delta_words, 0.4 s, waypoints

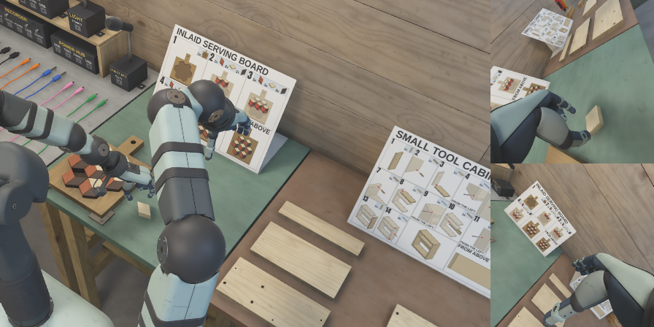R 32 731 731, 0 100 0, 53 0 85, 81, tips 13 -10 103, 18 89 104, 3 90 105, -11 90 102. L -165 1081 855, 0 100 0, -97 1 -24, 24, tips 12 -14 104, 12 -65 105, 5 -37 62, -9 -34 55. Base. Camera 1145, 8 73 68, 99 -10 0

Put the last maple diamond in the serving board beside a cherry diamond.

R right 0 L right 12 near 6 cw 1 open 1t500500500i500500500m500500500r500500500 B500500500
